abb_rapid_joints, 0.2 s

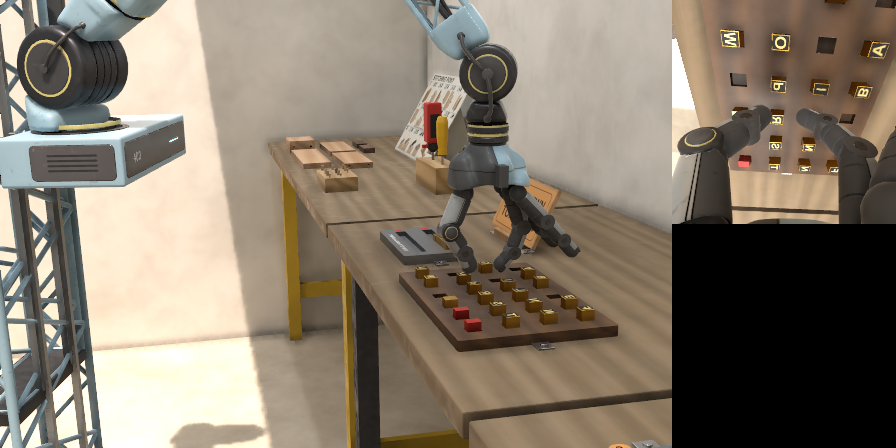R joints 14 45 4 99 -5 37 -24, 733 -136 62, -1 0 -100, 96 28 -1, 26, tips 0 -26 176, 30 124 157, 0 24 178, -30 125 157. Torso joints 555. Camera 630 -1322 402, -10 97 -23, 99 9 -3
MoveAbsJ [14.4,44.7,4.1,99.1,-4.7,36.8,-24.1], vmax, fine, tool0;
g_MoveTo 26.4;
Set_thumb [0.0,-25.8,176.1];
Set_index [30.3,124.5,157.3];
Set_middle [0.0,23.8,178.3];
Set_ring [-30.3,124.8,156.9];
Set_torso [554.5];

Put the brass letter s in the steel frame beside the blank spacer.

MoveAbsJ [17.9,46.2,4.2,96.1,-5.1,38.1,-27.4], vmax, fine, tool0;
g_MoveTo 26.0;
Set_thumb [0.0,-25.8,176.0];
Set_index [30.3,124.4,157.4];
Set_middle [0.0,24.0,178.2];
Set_ring [-30.3,124.9,157.1];
